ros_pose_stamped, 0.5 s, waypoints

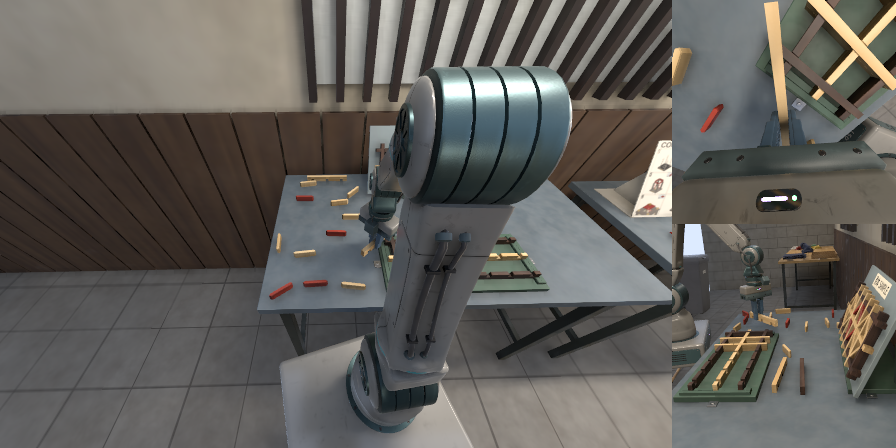R 385 -110 78, 0 0 -100, -89 -45 0, 11. Base. Camera 0 127 622, 66 -19 -73, -28 -96 0
pose: {position: {x: 0.3853, y: -0.1101, z: 0.0784}, orientation: {x: -0.851, y: 0.524, z: -0.002, w: 0.001}}
gripper: {position: 0.0112}
base: {forward: 0.0000, left: 0.0000, turn_left: 0.000}

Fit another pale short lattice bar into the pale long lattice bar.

pose: {position: {x: 0.2914, y: -0.2861, z: 0.0778}, orientation: {x: -0.966, y: 0.260, z: 0.001, w: -0.003}}
gripper: {position: 0.0002}
